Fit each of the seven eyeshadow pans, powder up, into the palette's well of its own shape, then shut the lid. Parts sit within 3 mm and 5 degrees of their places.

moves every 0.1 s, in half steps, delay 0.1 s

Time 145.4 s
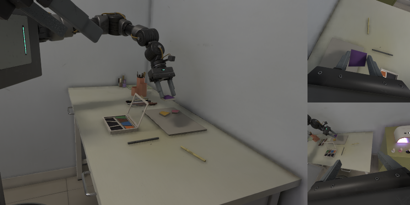C517 R471502340561556556567501426110e381496279 L520566484532582453414505449050e449491556

L375496467506504499500e481482521
L376518468499504502500e486498517
L380540470497506505500
L389564474493506507500
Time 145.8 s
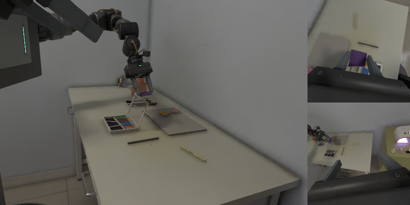C517 R471502340561556556567501426110e381496279 L491562476534583456413510451050e444487562

L403584479489508509500
L420598486489508509500
L442598492490506508500
L465586495e495566504
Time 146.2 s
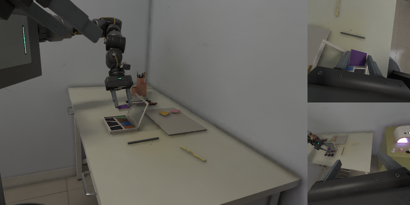C517 R471502340561556556567501426110e381496279 L473576472528582450411504455050e443500565

L484562499
L493540500
L497524501
L500514500
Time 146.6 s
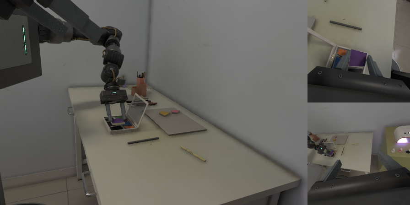C517 R471502340561556556567501426110e381496279 L466591471526581447410500456050e443510565

L500506500
hold
hold
hold
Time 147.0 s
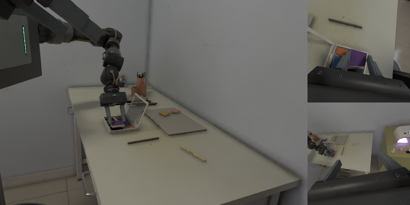C517 R471502340561556556567501426110e381496279 L466594471526581447410500456050e442512565

L501506503497502501500
L499514504
L499518504498502499500
L499518502
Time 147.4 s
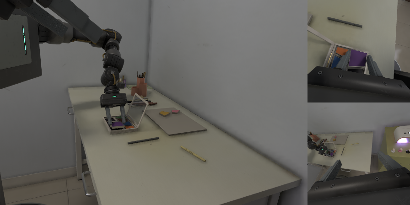C517 R471502340561556556567501426110e381496279 L466595471525581446410499457050e442513566

L500512500
L500508500500500500510
L500502500500500500504
L500498500
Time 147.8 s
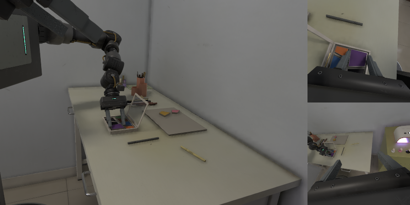C517 R471502340561556556567501426110e381496279 L466598471525580446409500458050e441515566

L500484500
L503466502
L514438507500492500500
L529412515501480503500e500432507
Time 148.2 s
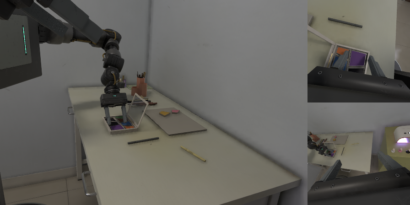C517 R471502340561556556567501426110e381496279 L466595472525580446409500458060e441513567

Re500500500 L547398527502458504500e503414499
L562398540504438505500e509408487
L571408552505424503500e515408474
L573424560505418503500e521408459
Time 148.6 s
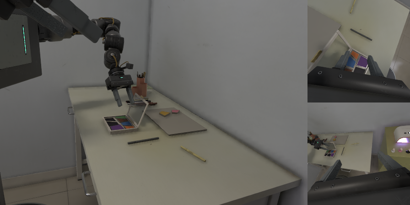C517 R471502340561556556567501426110e381496279 L477573479540582458429498430054e441498567

L576440569503414502500e524414448
L579454576503412502500
L581468583503412502500
L581486587503410502500
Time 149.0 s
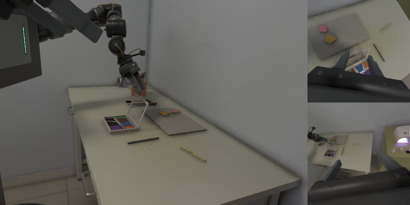C517 R471502340561556556567501426110e381496279 L492561493554583488481498402054e445481559

L577508589503410502500
L572524586504412501500e540500431
L565544581503412499500e544512421
L560560575503414499500e547526414
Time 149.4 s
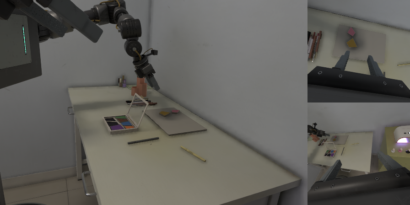C517 R471502340561556556567501426110e381496279 L507564511549584523543500410054e452477547

L557580569503420499500e549554415
L551596560504432498500e544578421
L538602543502452497500e534588441
L523594526501474498500e521588466
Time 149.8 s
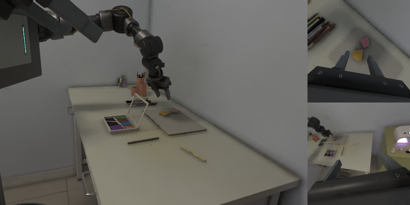C517 R471502340561556556567501426110e381496279 L518581525530583546583501444054e462487530

L511570512501490498500e511562481
L504546505e505538489
L500526500
L500514500500500500500
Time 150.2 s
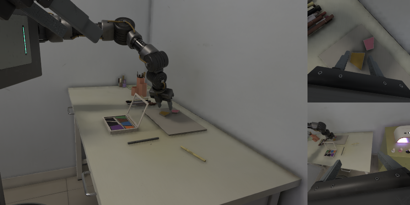C517 R471502340561556556567501426110e381496279 L521593527527583549587500451054e465500525

L500508500
hold
hold
hold
L499506502
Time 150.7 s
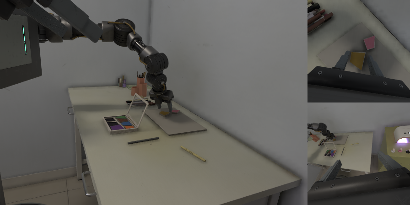C517 R471502340561556556567501426110e381496279 L521595527527583549587500451054e465502525

L499514502
L499518502
L497516501
L498510499
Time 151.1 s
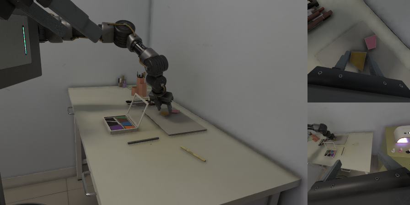C517 R471502340561556556567501426110e381496279 L521597527527583549587500451054e465503525

L500504500498500499486
L500502500
hold
hold
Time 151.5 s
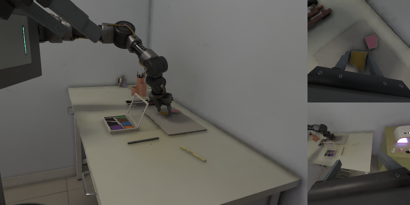C517 R471502340561556556567501426110e381496279 L520598527528583548587500451047e465504525

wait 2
L500498500
L500484500
L498466499
L491436492500506500500
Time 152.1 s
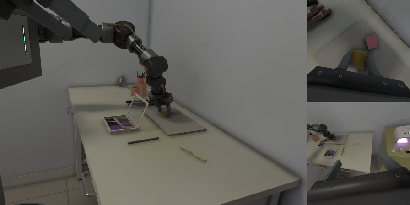C517 R471502340561556556567501426110e381496279 L520598527528583548587500451045e465503525

L478412482502518501500
L466396472501538503500
L456394465499558504500e461406570
L446406458497574505500e448416586
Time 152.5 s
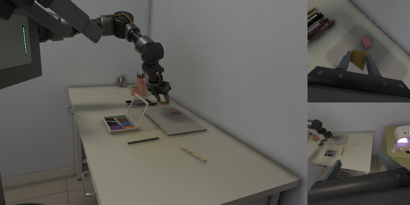C517 R471502340561556556567501426110e381496279 L518584524532583546582500443045e462491532

L438420452498582503500e439432592
L430442450498586503500e436458592
L421454446498588503500
L413474443498588503500
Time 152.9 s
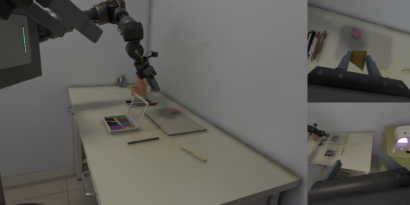C517 R471502340561556556567501426110e381496279 L504564514550584519535501406045e450476550

L407492441497586501500
L406512440497586501500
L408528439497586501500e452550566
L412544441498588499500e456562560
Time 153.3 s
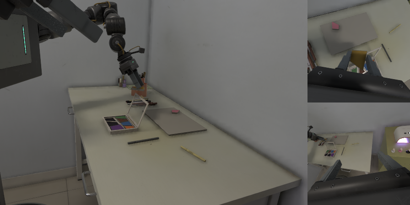C517 R471502340561556556567501426110e381496279 L486561502551585486474500403045e437480567

L412556444497588498500e463572550
L418574446495582497500e475578536
L428588450495570497500e494580515
L446598463497550498500e506576502
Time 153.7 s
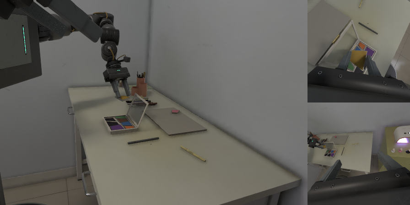C517 R471501340561556556567501426110e381496279 L470570491538584462428500430045e431493576

L467590475498530499500e512564494
L482570488497514501500e506548495
L492544494
L497528501
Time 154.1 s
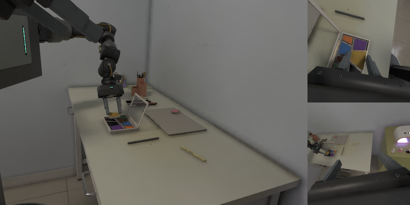C517 R471502340561556556567501426110e381496279 L461590484524583450410500456045e433506575

L500516500
L500508500
hold
hold
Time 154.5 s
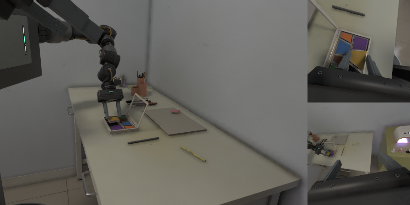C517 R471502340561556556567501426110e381496279 L460594484524583449410500457045e433509575

hold
L498506503
L498514506501498498500
L499518504
L499516502
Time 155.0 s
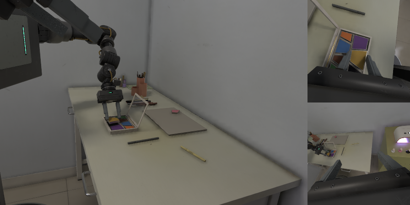C517 R471502340561556556567501426110e381496279 L460596484525583450410500456045e432510575

L500510500
L500506500500500500510
L500502500500500500504
hold
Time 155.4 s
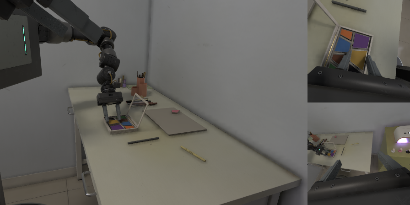C517 R471502340561556556567501426110e381496279 L460598484525583450410501456045e433511575

L500486500
L502468501
L508440506502496501500
L520416514503492499500e495436507
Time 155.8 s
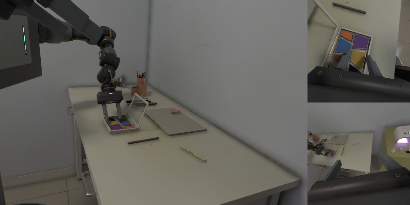C517 R471502340561556556567501426110e381496279 L460595484525583450410501456049e432510575

L541398526507482497500
L559394538509470497500
L579400552512458496500
L592418564511450495500
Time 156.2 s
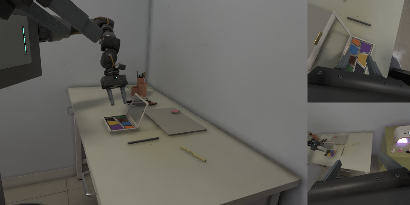C517 R471502340561556556567501426110e381496279 L468576490532584457417504445049e430495576

L607438571509446494500e505448486
L615460577505446493500e509464484
L618486579502446494500
L617508581500448493500
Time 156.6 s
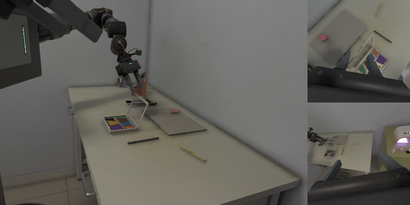C517 R471502340561556556567501426110e381496279 L488562504547585476442510419049e431485574

L616528578497448493500
L614542574493450495500
L609556568491452496500
L603568562488456496500e541538465
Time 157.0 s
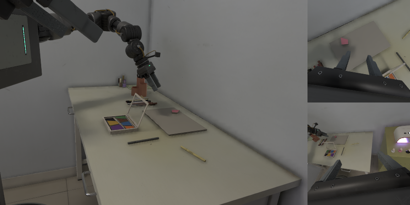C517 R471502340561556556567501426110e381496279 L509566518555583491471510405049e436488570

L596580554489464498500e542546461
L586584547491474499500
L564580534496486499500
L545568523498492499500
